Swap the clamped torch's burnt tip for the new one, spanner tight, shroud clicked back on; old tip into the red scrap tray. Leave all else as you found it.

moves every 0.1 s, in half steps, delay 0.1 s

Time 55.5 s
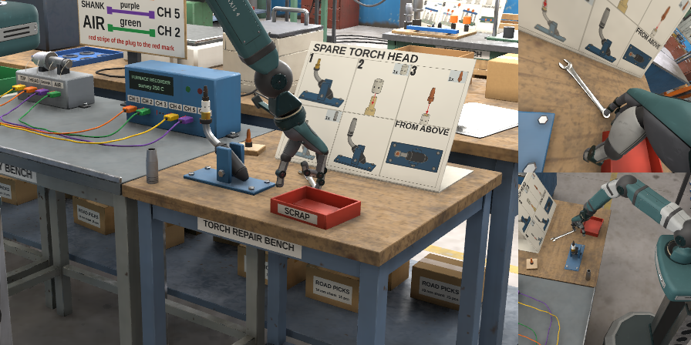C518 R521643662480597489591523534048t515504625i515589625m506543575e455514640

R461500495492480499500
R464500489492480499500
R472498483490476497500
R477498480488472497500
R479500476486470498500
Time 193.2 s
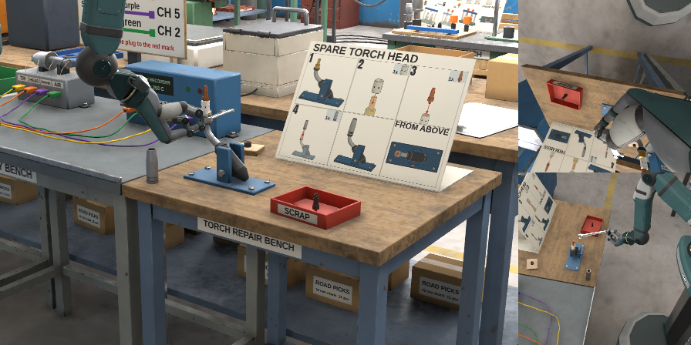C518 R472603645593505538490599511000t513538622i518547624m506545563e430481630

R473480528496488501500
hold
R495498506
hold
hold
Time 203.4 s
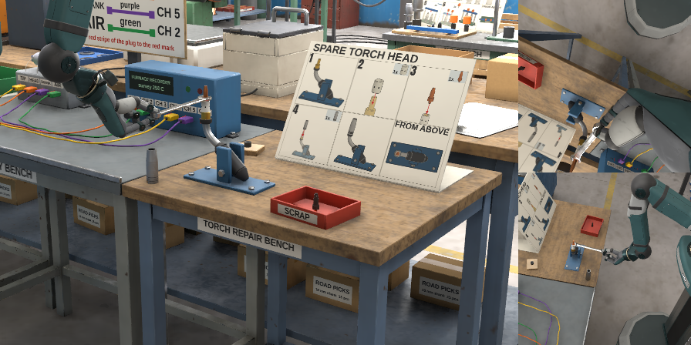C518 R448608664579507561487599505000t518539622i518547624m506545563e421488647

Rt501525488i506471481
hold
R492498506
R490498507500496500500
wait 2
R494500505
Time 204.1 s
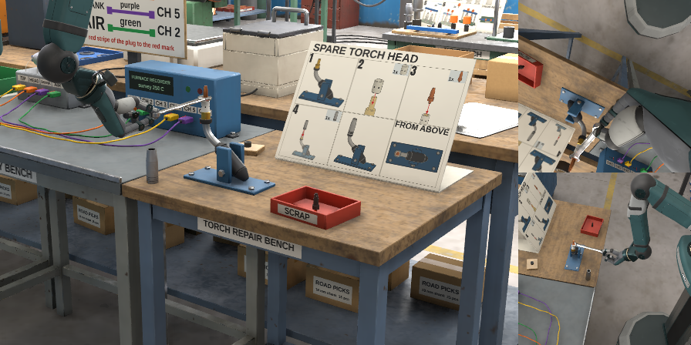C518 R447608665578507562487599505000t518538622i518547624m506545563e421488647

hold
R494498505
R492498506
R489498508498496501500
hold
Rt501528486i505472482
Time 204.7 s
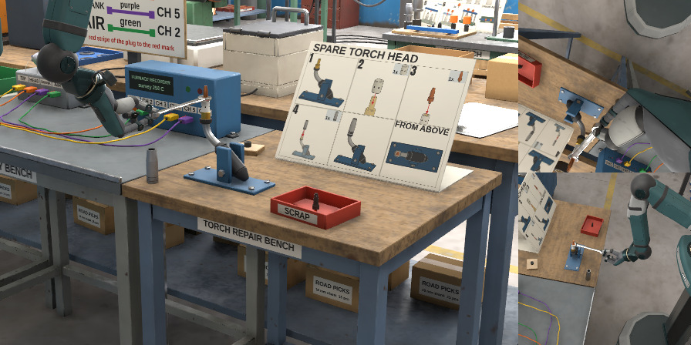C518 R446608665578508562487599505000t518538622i518547624m506545563e420488648

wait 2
R497498502
R500498500499500498500
R508498494500504500500
R514498489500506500500
R514498489
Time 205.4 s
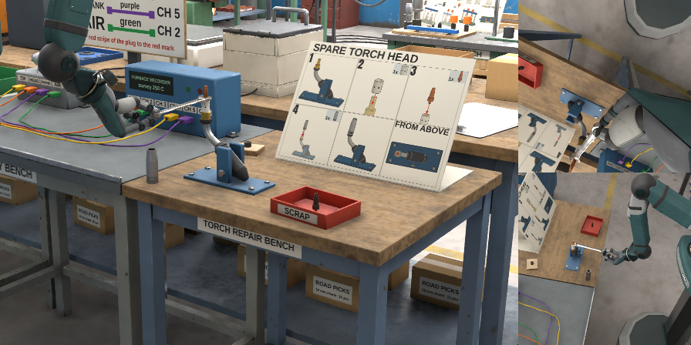C518 R448608664579508560487599505000t517539622i518547624m506545563e422488646

R513500490500504500500
R508498487
R500498483500504500500
R493496478
R490496473500504500500t505527487
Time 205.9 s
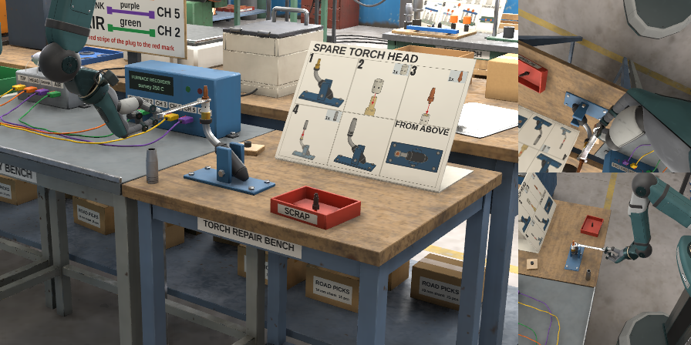C518 R449607660581508558487599505000t515539622i518547624m506545563e423488645

R492496473
R494496479500504500500
hold
R499498498
Rt507527487i506472482
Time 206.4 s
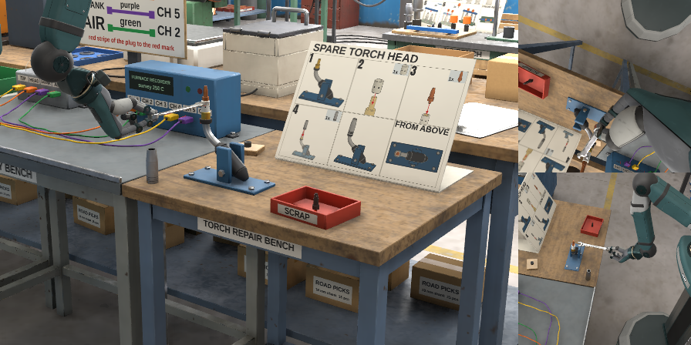C518 R448606656582508556487599505000t515539622i518547624m506545563e424488643

R500500500
hold
hold
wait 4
Rt508527487i506473483
hold
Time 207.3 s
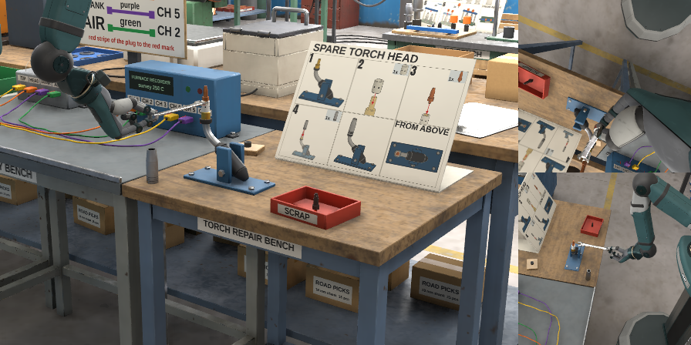C518 R448607656582508556487599505000t515539622i517547624m506545563e424488643

hold
R516504498500502500500
R533510497498506504500
R560520500496512508500
R582526499496516511500t509527487
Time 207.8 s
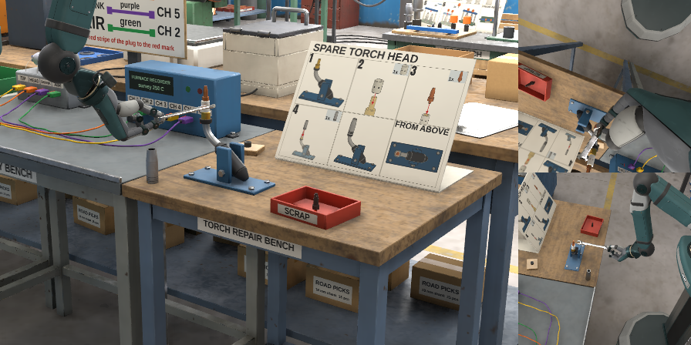C518 R454609656585511552485599505000t515539622i518547624m506545563e426487641

R594532499494516512500
R599534498492516513500
R599536498492514513500
R597540499492512513500
R591546501491510514500
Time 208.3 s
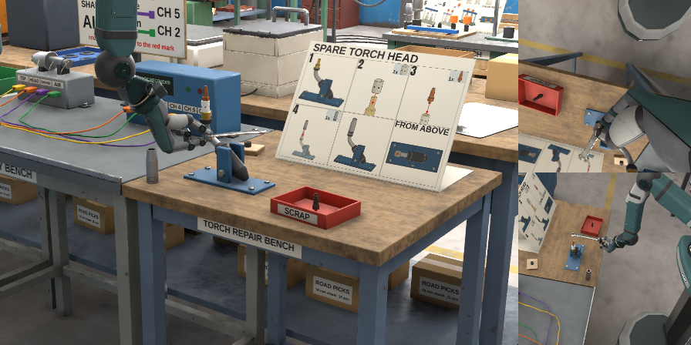C518 R480619655589523540475597501000t516538622i518547624m506545563e432490633

R587550502489508516500
R574552505491504514500
R556552505491502512500
R534546502
R517538500498502504500
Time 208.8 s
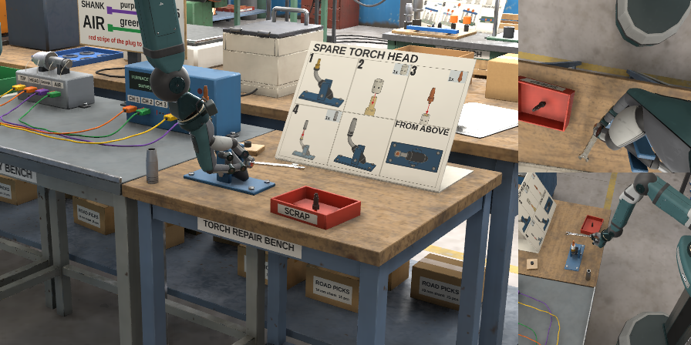C518 R497632656587535535464593495000t517538622i518547624m506545563e438502631

R507532500
R501528502t506521491i504479488
R498518501t502508498i501492497
Rt500499500i500501500
Rt500497500i500503500
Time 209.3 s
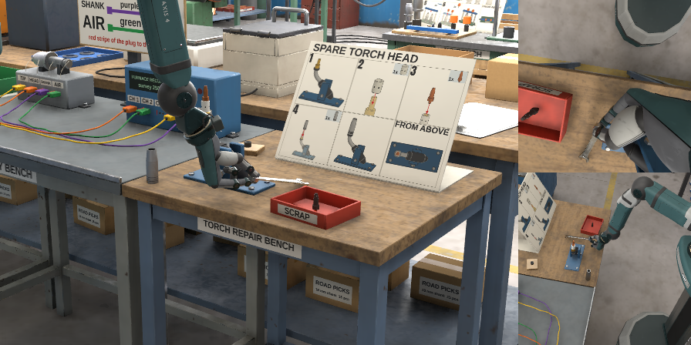C518 R498638656587536534463593495000t518536623i517548624m506545563e439508631

Rt500496499i500504499
Rt498491500i498515500m500498503
Rt498490502i498518501m500499503
Rt498496502i497518501m500499507
Ri498511500m500500504
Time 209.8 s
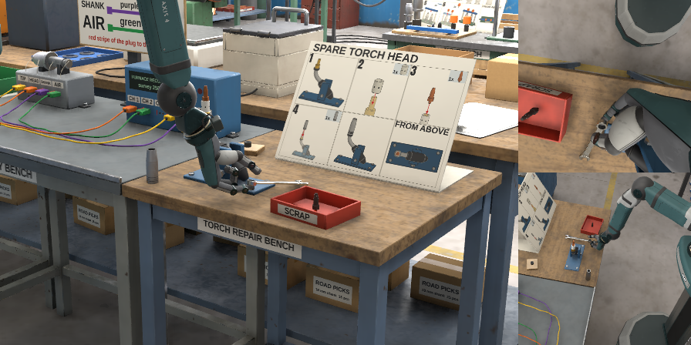C518 R497638656587536534463593495015t516526624i515568625m506544567e439508632

R502500499497500502500i499506500
R502502499496500505500i500501500m500499504
R503502500498500507500i500498501
R503504500496500508500i500496501
R503504500494500509500i500495500m500501502
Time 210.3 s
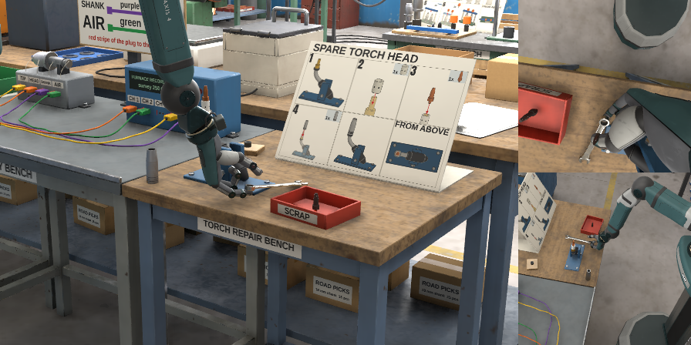C518 R498639656585541533459591493015t515528624i514572626m506542572e439507631

R504504499494500509500i501494500
R504504499494500512500i501495500
R506504501494500512500i501495500
R506506501494500512500
R506506498496502511500i500497500
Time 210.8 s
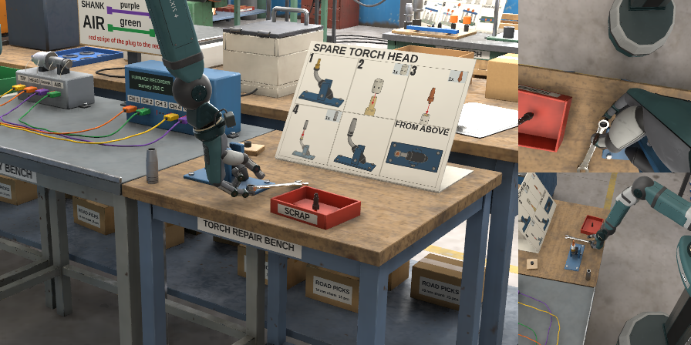C518 R499641656581550531451586488012t515528624i515565626m506543574e439508631

R510504493496502508500
R514502489496504505500
R519500486i500499499
R521500482500504500500i500500499
R516500485500504500500
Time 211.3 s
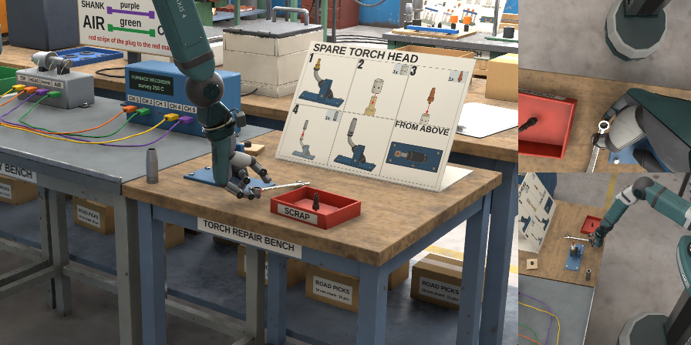C518 R503642653579554527447584488011t515528624i516564625m506544574e440509629

R512500489500504503500i499501500
R506500495498502507500
R504500499496500511500i500501501
R504500502494500512500
R504500502494500515500
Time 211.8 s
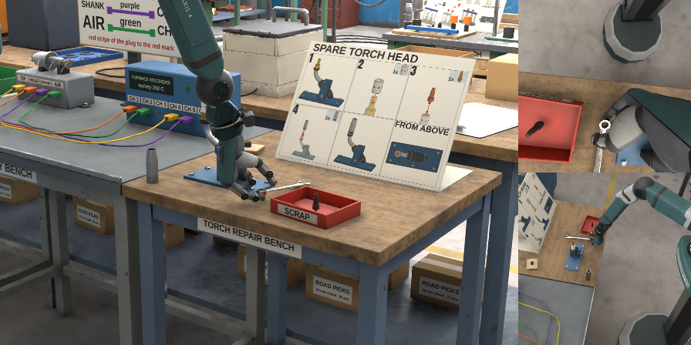C518 R505642651576560524441580487012t515528624i515566626m506544574e441510628

R504500502492500516500
R504500502492500519500
R504500502492500519500
R504500502492500519500i499499499
R504500502492500519500
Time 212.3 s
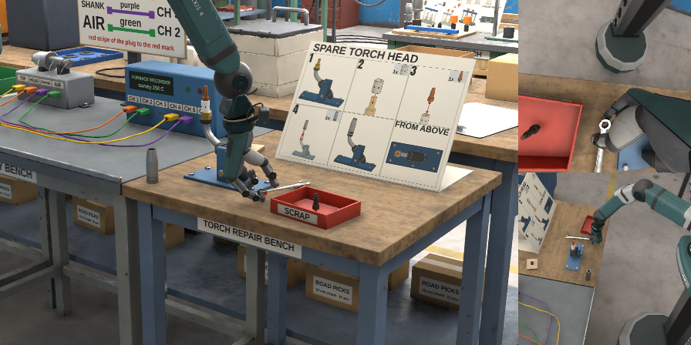C518 R505643651565573520429568481012t515528624i515566626m506544574e441514628

R505500504493500518500
R504502502492500516500
R504502502492500516500
R493502498494500512500
R482500493496500508500
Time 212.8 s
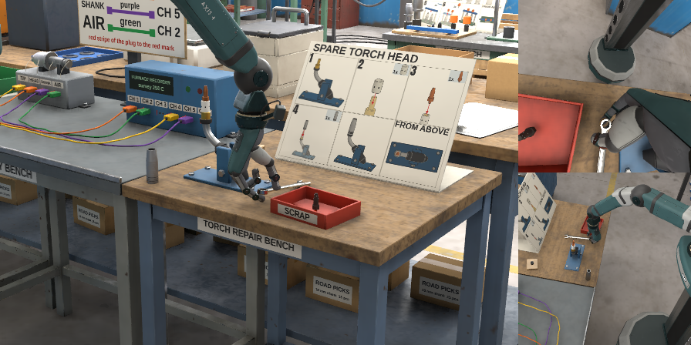C518 R505643652554583514420556477011t515528624i515565625m506544574e441521628

R473498490
R473500490
R482500493
R493500498i500501500
hold
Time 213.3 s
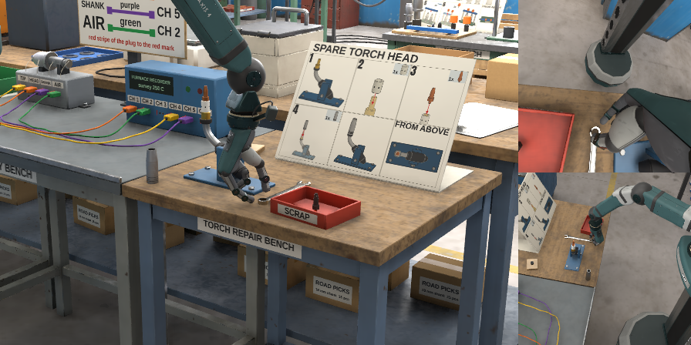C518 R500643650553584514419554477012t515528624i515565625m506544574e441517628

hold
R500492500
R500482500
R500470500
R500466500
R500468500
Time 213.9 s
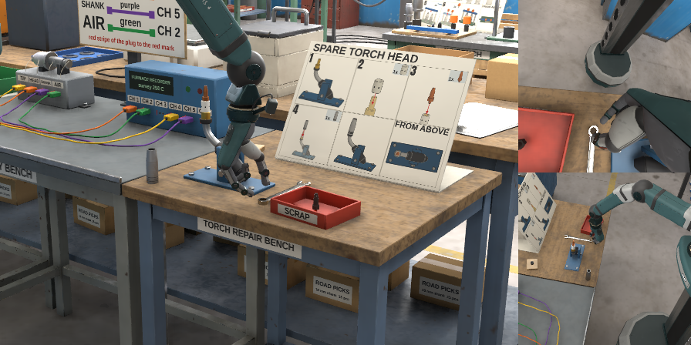C518 R500638650553584514419555477012t515528624i515566625m506544574e441512628

R500474500
R500484500
hold
hold
hold
R498500497500510497500t500487500i500512500
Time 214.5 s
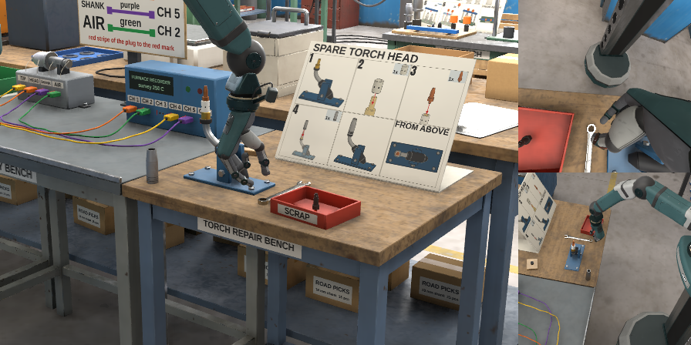C518 R500634650553584514419554477012t515528624i515566625m506544574e441509628

R492498493500524497500t500476500i500524500
R486496485501544494500
R484494479501562492500i500512500
R481496474501574492500
R481494474504578492500
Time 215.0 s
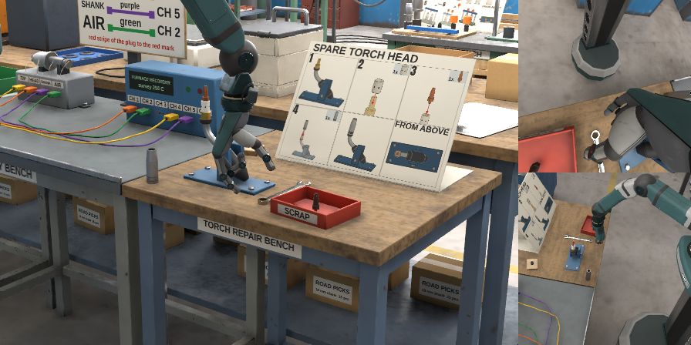C518 R497633645558581490420559512047t515505624i515589625m506544574e440505628

R481496474504580492500
R484496475505582494500
R485496474507582492500
R485496474508582491500
R485496474510580493500
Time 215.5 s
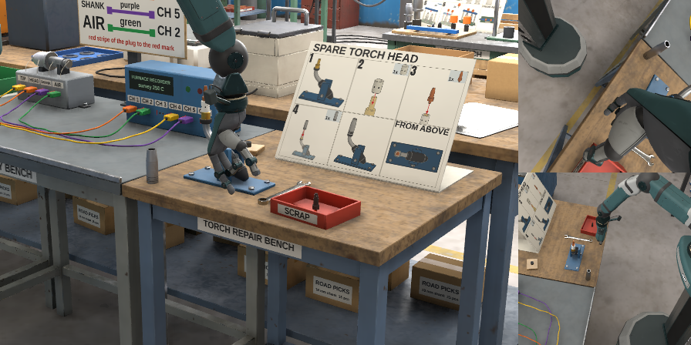C518 R492632637543578456454562564048t515504624i515589625m506544574e440500625

R486498475511580494500
R488500474512580493500
R490502473514580492500
R490502473515580494500
R488502471517580492500
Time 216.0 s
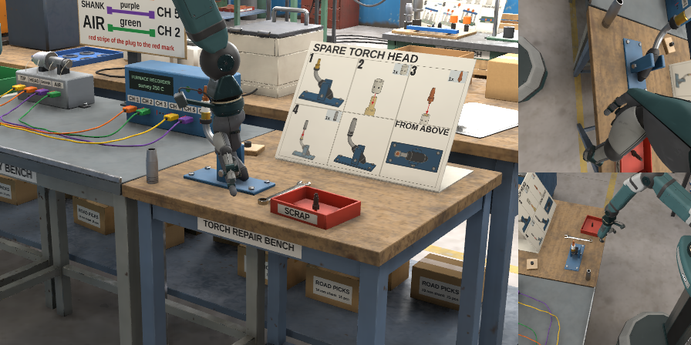C518 R487633629511583445513554583048t515504624i515589625m506544574e441496620

R491502472517580492500
R490504470520578493500
R490506470521578492500
R489506468521578492500
R488506471522574493500
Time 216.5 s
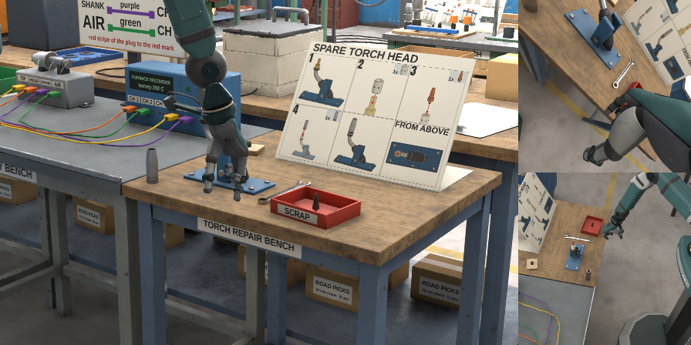C518 R484634622483591463570538561048t515504624i515589625m506544574e442493613

R488506471522568493500
R492504479516550495500
R494502485512532496500
R497500492506516498500
hold
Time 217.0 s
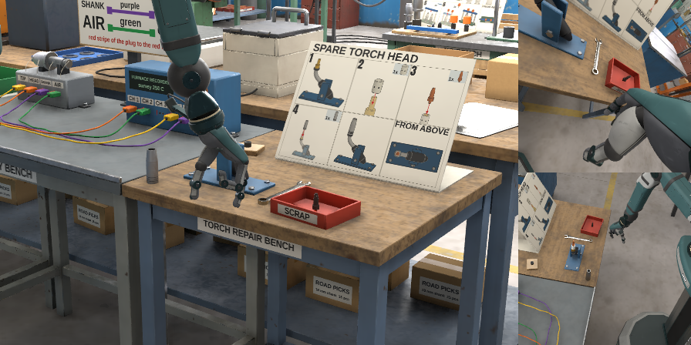C518 R481635619476596485591528532048t515504624i515589625m506544574e443493609

hold
hold
B504500500
B516500500
B532500500
B545500500
